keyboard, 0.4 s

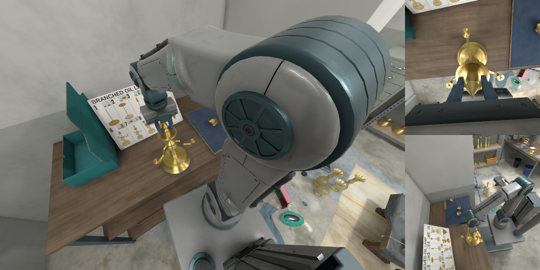R -146 408 350, 0 100 0, 86 0 51, 36. Base. Head -25 52. Camera 679, 0 79 62, 100 0 0

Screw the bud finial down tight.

> x36
